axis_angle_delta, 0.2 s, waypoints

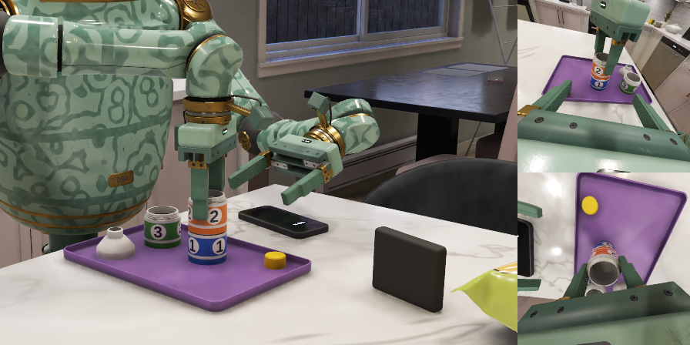R 538 -166 84, 0 0 -100, 41 -91 0, 53. L 543 -56 89, -12 -93 -34, -99 13 -1, 110. Camera 1354 -1004 421, -63 73 -24, 75 66 2

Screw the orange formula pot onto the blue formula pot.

right position: 0.0 -0.2 -0.4; rotation: -0.02 0.00 -1.00 30.3; gripper: 4.1
left position: 0.0 0.0 0.0; rotation: 0.48 -0.44 -0.76 0.5
